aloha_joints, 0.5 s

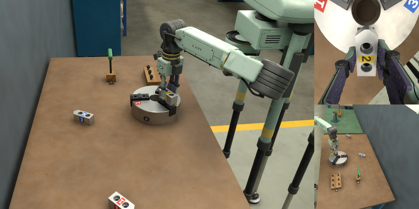R joints -84 106 66 137 62 93 3, 513 54 942, 0 0 -100, -87 -50 0, 32. Torso joints 618. Base. Camera 745 1013 1544, -16 -82 -55, -99 16 5
[-1.474, 1.849, 1.156, 2.394, 1.083, 1.632, 0.052, 0.26, 0.618, 0.000, 0.000, 0.000]

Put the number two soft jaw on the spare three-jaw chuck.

[-1.470, 1.840, 1.183, 2.404, 1.109, 1.618, 0.048, 0.18, 0.618, 0.000, 0.000, 0.000]
